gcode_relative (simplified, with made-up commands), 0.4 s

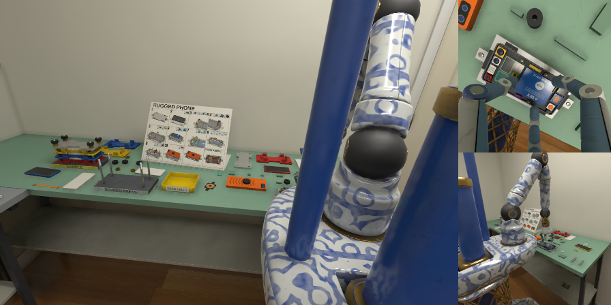R 365 9 49, 17 9 -98, 3 -100 -9, 63, tips 0 -40 147, 34 20 146, -34 20 147. Base. Camera -400 273 504, 92 6 -40, 9 -100 5

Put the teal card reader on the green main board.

G91 G1 X0.6 Y-0.2 Z44.8 A0.0 B0.0 C0.0 S62.9
